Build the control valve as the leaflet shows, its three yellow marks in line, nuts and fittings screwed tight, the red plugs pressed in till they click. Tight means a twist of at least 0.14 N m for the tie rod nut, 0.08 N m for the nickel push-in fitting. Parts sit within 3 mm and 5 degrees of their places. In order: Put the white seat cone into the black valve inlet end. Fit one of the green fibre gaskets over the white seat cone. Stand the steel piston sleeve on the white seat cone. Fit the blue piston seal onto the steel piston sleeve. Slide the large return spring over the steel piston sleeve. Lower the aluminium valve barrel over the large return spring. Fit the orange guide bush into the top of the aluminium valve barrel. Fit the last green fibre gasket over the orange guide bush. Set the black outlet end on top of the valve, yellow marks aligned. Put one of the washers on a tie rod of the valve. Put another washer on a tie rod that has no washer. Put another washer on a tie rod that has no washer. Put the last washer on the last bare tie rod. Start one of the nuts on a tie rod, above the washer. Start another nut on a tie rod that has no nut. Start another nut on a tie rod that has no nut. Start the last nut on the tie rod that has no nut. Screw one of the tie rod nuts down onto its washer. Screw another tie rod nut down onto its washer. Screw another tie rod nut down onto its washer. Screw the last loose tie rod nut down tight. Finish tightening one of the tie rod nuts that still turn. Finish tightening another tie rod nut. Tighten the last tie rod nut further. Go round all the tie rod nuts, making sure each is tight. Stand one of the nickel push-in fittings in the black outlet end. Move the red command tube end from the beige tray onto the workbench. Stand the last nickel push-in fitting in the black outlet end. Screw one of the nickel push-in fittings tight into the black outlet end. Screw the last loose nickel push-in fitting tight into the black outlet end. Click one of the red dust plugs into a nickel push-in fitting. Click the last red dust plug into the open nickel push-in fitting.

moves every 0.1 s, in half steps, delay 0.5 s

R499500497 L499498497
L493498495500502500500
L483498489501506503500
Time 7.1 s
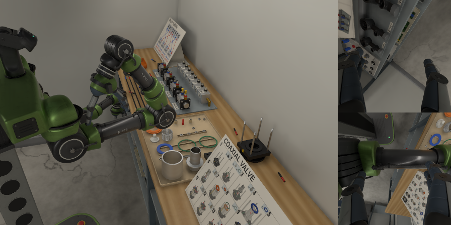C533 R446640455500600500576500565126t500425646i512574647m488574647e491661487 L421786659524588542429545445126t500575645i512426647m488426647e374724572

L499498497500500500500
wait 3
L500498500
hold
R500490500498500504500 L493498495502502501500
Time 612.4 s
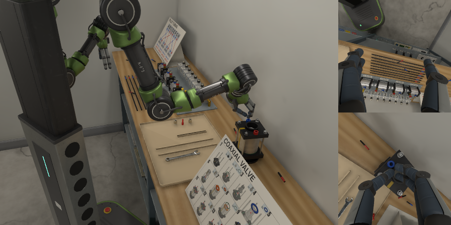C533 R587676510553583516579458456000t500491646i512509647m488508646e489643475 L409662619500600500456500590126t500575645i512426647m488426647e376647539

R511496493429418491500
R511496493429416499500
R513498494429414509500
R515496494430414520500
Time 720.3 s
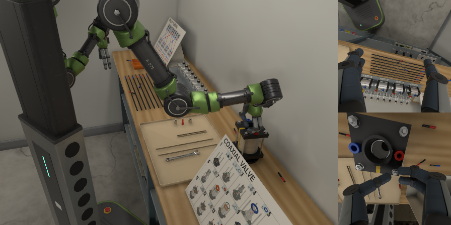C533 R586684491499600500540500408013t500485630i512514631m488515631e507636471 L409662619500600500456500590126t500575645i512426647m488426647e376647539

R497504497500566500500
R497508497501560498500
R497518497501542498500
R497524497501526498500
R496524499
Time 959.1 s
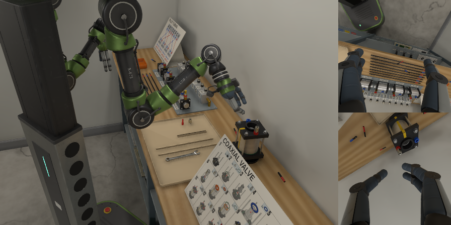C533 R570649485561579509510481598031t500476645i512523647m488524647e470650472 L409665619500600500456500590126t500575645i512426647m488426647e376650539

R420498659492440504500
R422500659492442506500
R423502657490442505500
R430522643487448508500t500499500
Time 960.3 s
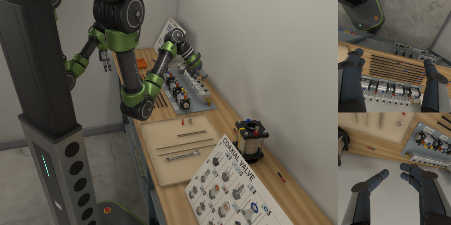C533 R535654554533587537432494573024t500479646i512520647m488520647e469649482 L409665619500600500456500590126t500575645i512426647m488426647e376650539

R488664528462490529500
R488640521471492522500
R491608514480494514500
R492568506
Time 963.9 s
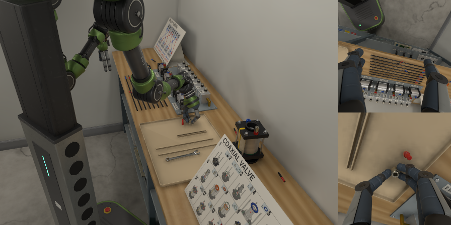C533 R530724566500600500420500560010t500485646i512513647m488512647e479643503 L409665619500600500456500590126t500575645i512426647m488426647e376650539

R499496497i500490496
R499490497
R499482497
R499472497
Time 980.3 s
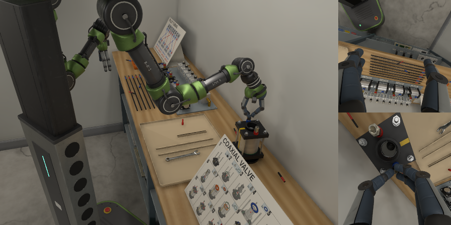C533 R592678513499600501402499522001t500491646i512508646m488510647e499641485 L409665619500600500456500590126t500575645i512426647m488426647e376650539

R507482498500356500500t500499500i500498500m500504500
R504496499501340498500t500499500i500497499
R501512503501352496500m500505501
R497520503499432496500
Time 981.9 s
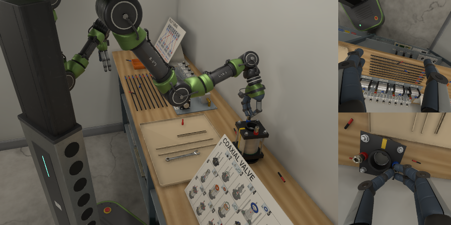C533 R592677512500600502449498586000t500491645i512508646m488506645e507636490 L409665619500600500456500590126t500575645i512426647m488426647e376650539

R496520499499528496500m500498498
R498512495501606498500m500497498
R501506492501646498500i500502501m500497498
R501502492499662497500i500505502m500496498
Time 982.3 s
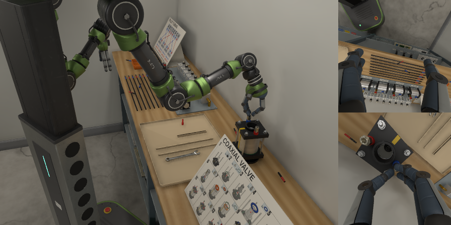C533 R593676513498600501416498554002t500491645i512508646m488511650e501640486 L410665619500600500456500590126t500575645i512426647m488426647e376650539

R496496494497652497500i500507503m500495498
R497490497497572497500t500501501i500509504m500494499
R498484499498476499500i500511504m500493499
R504480499500398500500i500511504m500493499
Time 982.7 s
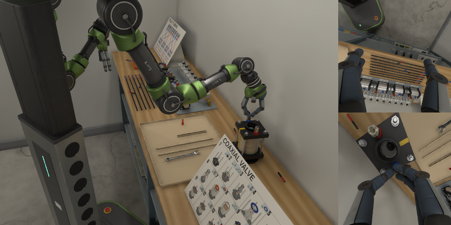C533 R592678513499600500405499532000t500491645i512506645m488509647e499641485 L409665619500600500456500590126t500575645i512426647m488426647e376650539

R507482498500358500500t500500499i500497498m500501500
R504496499501342498500i500493497
R501512503499352496500
R497520503499432496500
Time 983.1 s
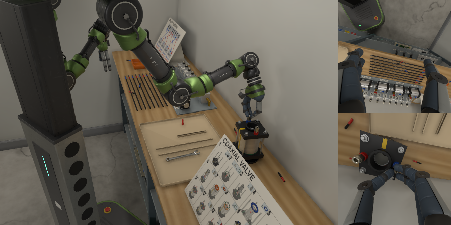C533 R592678512500600501448499586000t500491645i512507646m488509646e506636490 L409665619500600500456500590126t500575645i512426647m488426647e376650539

R496522501499528496500i500499500
R498516495501606498500m500502501
R501512492500646500500m500504503
R501508492500664500500
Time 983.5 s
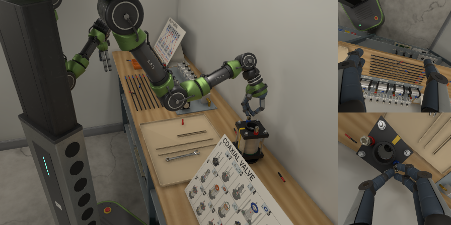C533 R593676513498600501410498544000t500491645i512511647m488506646e501640486 L409665619500600500456500590126t500575645i512426647m488426647e376650539

R498502493498654499500
R497496497496574499500m500505504
R498484499496476499500m500505503
R504480499498396499500t500500501m500503502
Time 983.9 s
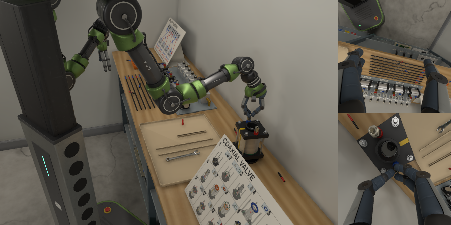C533 R592677513500600501405499532000t500491645i512508646m488505644e499641485 L409665619500600500456500590126t500575645i512426647m488426647e376650539

R507482498501356498500m500500501
R506494500499340497500i500498499m500497498
R501512503499352496500
R497520503499432496500
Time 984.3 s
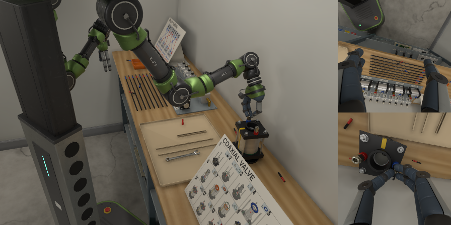C533 R592678512500600501453499588000t500491645i512508647m488509647e507636490 L409666620500600500456500590126t500575645i512426647m488426647e376650539

R494522498501528496500m500499499
R496516492501606498500i500501500m500499499
R501512490500648500500i500502502
R501504492498664499500t500500499i500507504
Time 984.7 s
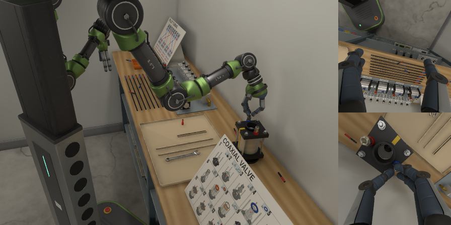C533 R593676513498600501410498544002t500491646i512508647m488511649e501640486 L409665619500600500456500590126t500575645i512426647m488426647e376650539

R496498494498654499500i500509505m500498500
R494490498497572497500i500511505m500496500
R497484501499476497500i500513505m500494500
R504480501498398499500
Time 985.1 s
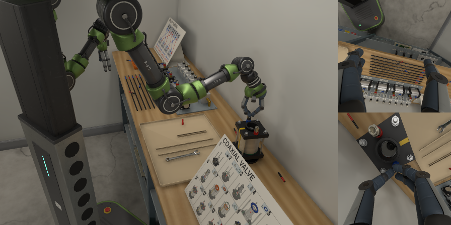C533 R592678513500600501405499532000t500491646i512504644m488508646e499641485 L409665619500600500456500590126t500575645i512426647m488426647e376650539

R508482503500356500500i500502500m500497498
R505492504501340498500i500503499m500496496
R500502506501352496500
R494508504499432496500i500503498m500493495
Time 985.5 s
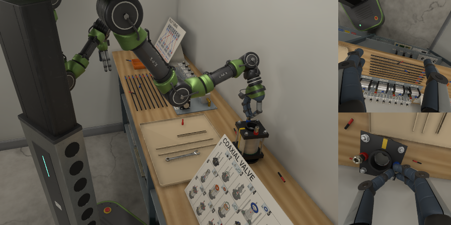C533 R592678512500600501452499588000t500491645i512506646m488510647e507636490 L409665619500600500456500590126t500575645i512426647m488426647e376650539

R492512499499528496500i500504500m500490495
R498508495499606497500m500488495
R503502492501646498500
R498500493498662499500i500504504m500499502
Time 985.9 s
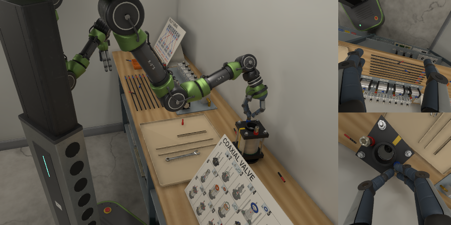C533 R593677512498600501416498554001t500491645i512507647m488511648e501640486 L410665619500600500456500590126t500575645i512426647m488426647e376650539

R493498496496652499500t500501501i500502504m500497503
R497488497496572499500m500495501
R503480497498476499500i500505504m500495501
R502482501498396499500i500510504m500495499
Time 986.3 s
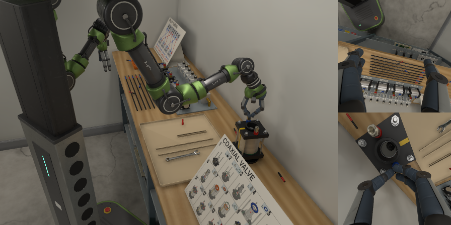C533 R592678513499600501405499532000t500490645i512505643m488508645e499641485 L409665619500600500456500590126t500575645i512426647m488426647e376650539

R501486503501364498500i500512504m500494498
R499488504499390496500
R495488502499432496500
Ri500502498m500501498
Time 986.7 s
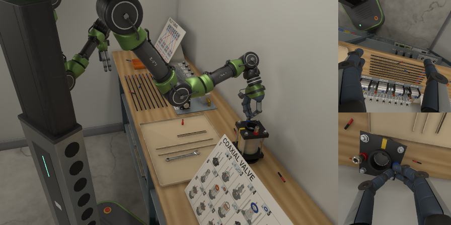C533 R592678512500600501453499588000t500491646i512504646m488509648e507636491 L409665619500600500456500590126t500575645i512426647m488426647e376650539

Rt500500499i500505498m500504498
Ri500508498m500505498
R496490501i500506499m500502498
Ri500500501m500497498
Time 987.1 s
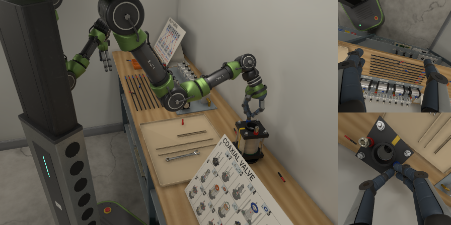C533 R593677512499600501413499550000t500491646i512507648m488510649e501640487 L410665619500600500456500590126t500575645i512426647m488426647e376650539

Ri500496500m500495499
Ri500495500
Ri500496500
hold
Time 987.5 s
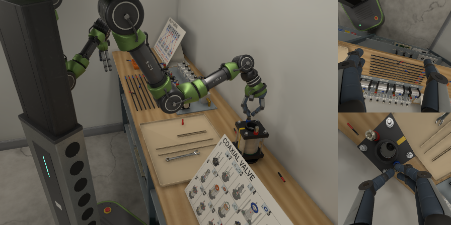C533 R593676513501600500407501538003t500491645i512511646m488512648e499641486 L409665619500600500456500590126t500575645i512426647m488426647e376650539

hold
hold
hold
hold
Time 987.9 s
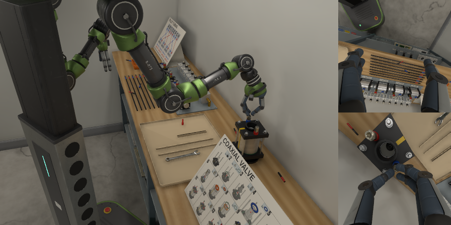C533 R592676513500600500407500538002t500491645i512510646m488510646e499641486 L409665619500600500456500590126t500575645i512426647m488426647e376650539

hold
R497506501501450503500
R499514502501418503500
R498518499501458503500
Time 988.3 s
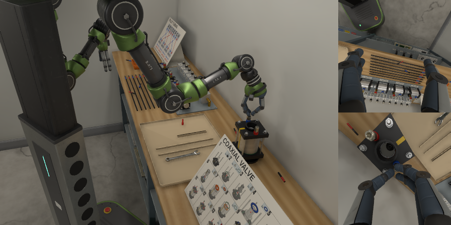C533 R592676513500600500407500538000t500491645i512508646m488509646e499641486 L409665619500600500456500590126t500575645i512426647m488426647e376650539

R497516497500538500500
R498508493500610500500m500499501
R501504492498648499500t500499501m500498502
R499500491498662499500i500501501
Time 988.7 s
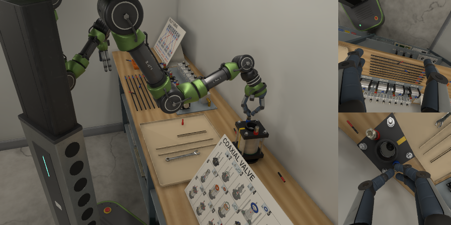C533 R592676513499600500404499528000t500491645i512508646m488509646e499641485 L409665619500600500456500590126t500575645i512426647m488426647e376650539

R496496494497652497500i500502502
R495490496497572497500t500501500i500503502
R496484499497476497500t500502499i500504502m500498498
R503480499498398499500
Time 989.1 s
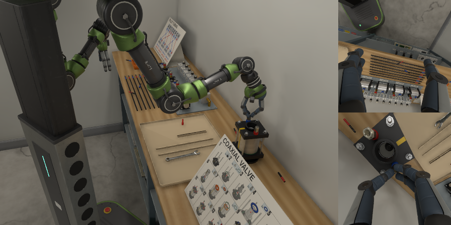C533 R592678513498600501405498532000t500491645i512507646m488508646e499641485 L409665619500600500456500590126t500575645i512426647m488426647e376650539

R507482498498356499500t500500499i500499499m500500498
R506496500499340497500m500502500
R503512503499352496500t500499500
R497520503501432496500
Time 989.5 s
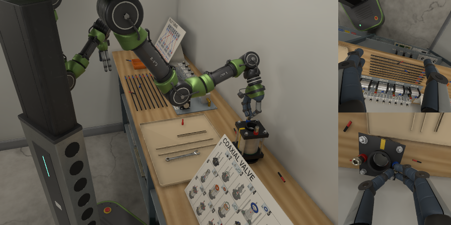C533 R592677513499600502452498588001t500490646i512508647m488508648e507636490 L409665619500600500456500590126t500575645i512426647m488426647e376650539

R496520501501528496500
R498516495501606498500m500501501
R503512492500648500500m500503503
R501500492498664499500m500504504
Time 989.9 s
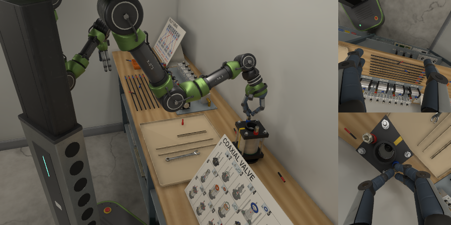C533 R592676513497600500406497534000t500491645i512508647m488507646e501640486 L409665619500600500456500590126t500575645i512426647m488426647e376650539

R496496494496652499500t500501501
R495488496497572497500m500501502
R496484499496476499500m500499500
R502480501498398499500t500502500m500497497
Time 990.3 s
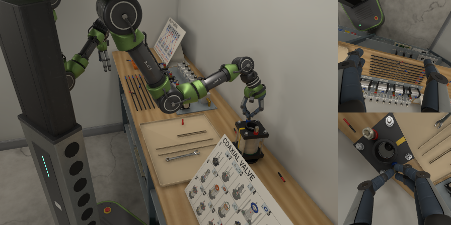C533 R592678513499600501405498532000t500491645i512508647m488507646e499641485 L409665619500600500456500590126t500575645i512426647m488426647e376650539

R506482500500356500500t500501500m500498497
R506496500501340498500t500500499m500498497
R501512503499352496500m500500499
R497520501499432496500t500499500m500500501
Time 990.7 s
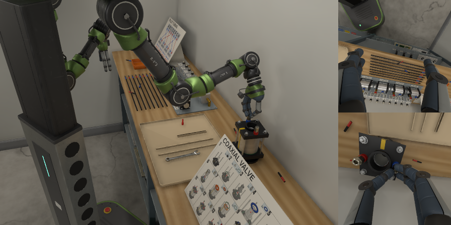C533 R592678512500600502452498588001t500491646i512508647m488510649e507636490 L409665619500600500456500590126t500575645i512426647m488426647e376650539

R496520499499528496500t500499500m500501501
R498514493501606498500m500502502
R501512490500648500500m500504503
R501502492500664500500i500501500m500505503
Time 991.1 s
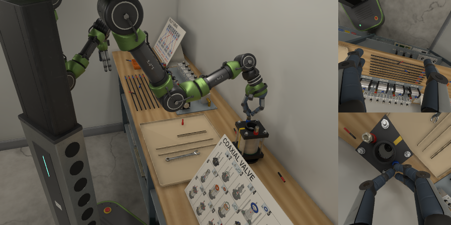C533 R592676513497600501410497544000t500492646i512508647m488507646e501640486 L409665619500600500456500590126t500575645i512426647m488426647e376650539

R494496494498652499500i500501501
R494490498497572497500i500502501m500502501
R497482501496476499500i500502502m500499500
R502480501498398499500
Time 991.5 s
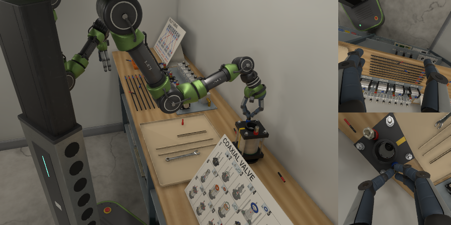C533 R592678513499600501409498541000t500491645i512507646m488508646e499641485 L409665619500600500456500590126t500575645i512426647m488426647e376650539

R506482500498356499500i500500499m500496498
R504498499501340498500i500499499m500498498
R501512503499352496500
R497520501501432496500
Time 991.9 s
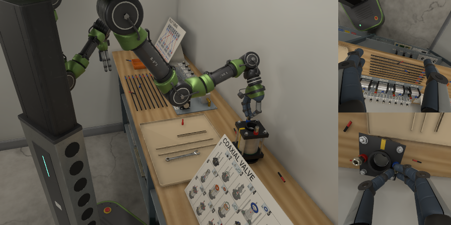C533 R592678512499600502452498588002t500491645i512508646m488511648e507636490 L409665619500600500456500590126t500575645i512426647m488426647e376650539

R496520499499528496500
R498514493501606498500m500500501
R501504492500646500500
R499502491498664499500m500499501
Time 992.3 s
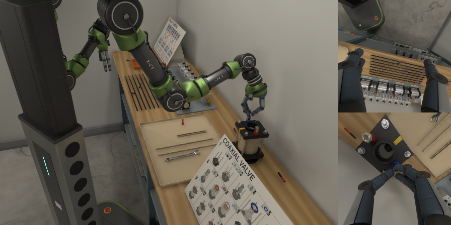C533 R592676513497600500406497534000t500491645i512508647m488508647e501640486 L409665619500600500456500590126t500575645i512426647m488426647e376650539

R496498494496654499500i500502502m500498501
R494490498497572497500t500501500i500504502m500497500
R498484499499476497500i500504503m500496499
R502482501498396499500i500504502m500496498
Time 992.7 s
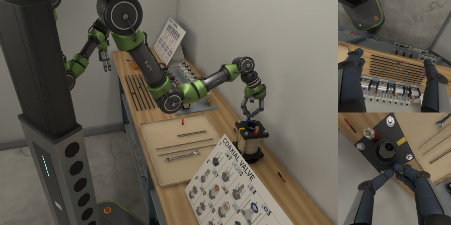C533 R592678513499600501409498541000t500491645i512507646m488509647e499641485 L409665619500600500456500590126t500575645i512426647m488426647e376650539

R507482498500356500500i500502501m500498498
R504496499499340497500i500499499m500501500
R501510503499352496500t500499500i500497498m500503500
R497520503499434496500m500503501
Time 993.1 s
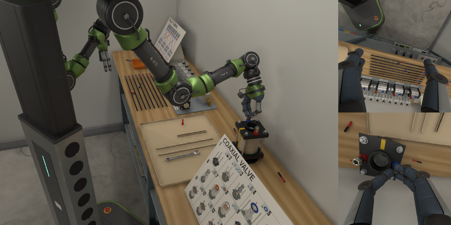C533 R592678513500600501452499588000t500491645i512508647m488508648e507636490 L409665619500600500456500590126t500575645i512426647m488426647e376650539

R496520499501530496500
R498516495501606498500m500503502
R501512492500646500500m500505503
R501508492498662499500m500507504
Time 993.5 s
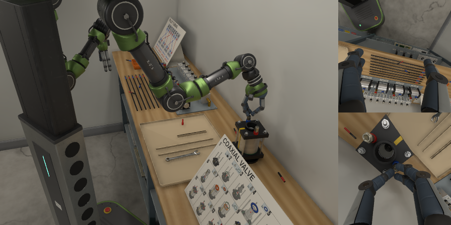C533 R592676513497600501410497544000t500491645i512511648m488505646e501640486 L409665619500600500456500590126t500575645i512426647m488426647e376650539

R496502492498654499500
R495496496496574499500
R498490499496478499500m500507504
R503482499498396499500m500502502
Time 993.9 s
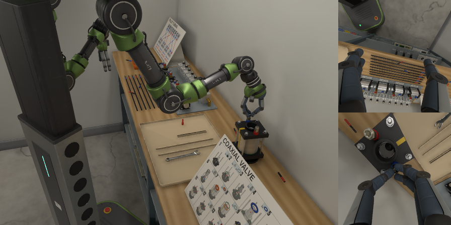C533 R592677513499600501405499532000t500491645i512508647m488505644e499641485 L409665619500600500456500590126t500575645i512426647m488426647e376650539

R507480498500356500500m500498499
R504494499501340498500i500497499m500496498
R501510503499352497500i500498499
R497522503499432496500i500499500
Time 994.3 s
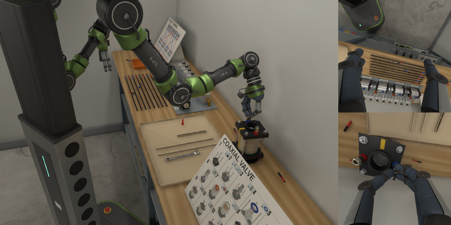C533 R592678513500600501452499588002t500491645i512508647m488511648e506636490 L410665620500600500456500590126t500575645i512426647m488426647e376650539

R496522499499528496500i500501500
R498516493501608498500m500499500
R503506491500648500500
R499500491500664500500i500503502m500499501
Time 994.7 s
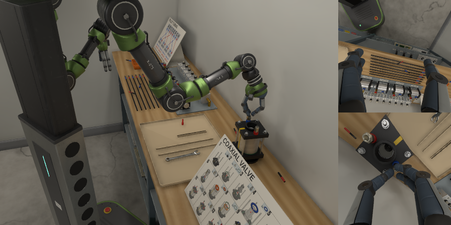C533 R592676513497600501406497534001t500491645i512508647m488509647e501640486 L409665619500600500456500590126t500575645i512426647m488426647e376650539

R493498496496652499500t500502501
R495488496496572499500i500504503m500497500
R501480498496476499500i500505503
R502482501498396499500t500502499m500497499
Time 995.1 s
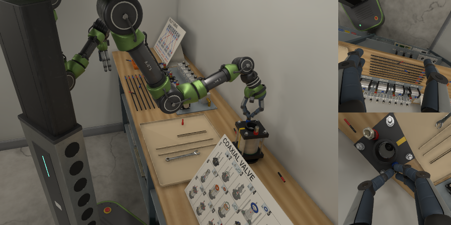C533 R592678513499600501409498541000t500490645i512507646m488508646e499641485 L409665619500600500456500590126t500575645i512426647m488426647e376650539

R497488503500364500500t500500499i500502501
R496494501499390497500i500498498m500501499
R496496499499434496500i500497498
Rt500499500i500497498m500502500
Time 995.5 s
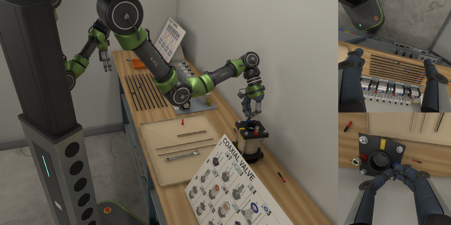C533 R592678512499600501452498588000t500491646i512509647m488508647e507636490 L409665619500600500456500590126t500575645i512426647m488426647e376650539

R500498500501490498500
hold
hold
R496498499
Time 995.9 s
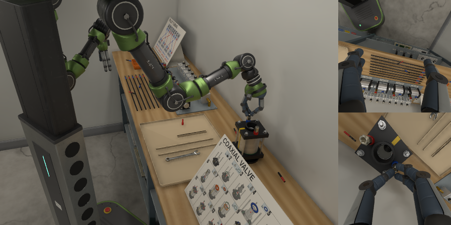C533 R592676513498600500411498545000t500492645i512510648m488506646e501640487 L409665619500600500456500590126t500575645i512426647m488426647e376650539

hold
hold
R496500499
hold
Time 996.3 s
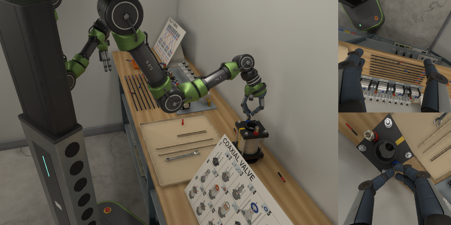C533 R592676513499600500407499538000t500491645i512508647m488508646e499641486 L410665619500600500456500590126t500575645i512426647m488426647e376650539

hold
R499508502500450500500
R504516501500416500500
R502520501500458500500
R501518496501536498500
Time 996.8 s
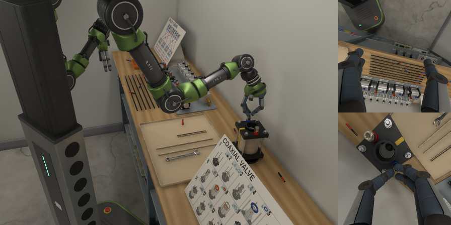C533 R592676513500600500407499538000t500491645i512508647m488508646e499641486 L409665619500600500456500590126t500575645i512426647m488426647e376650539

R500512494501610498500
R503508491498648499500t500499500i500499500m500500501
R501504492498664499500
R496500492496652499500i500501501m500500502
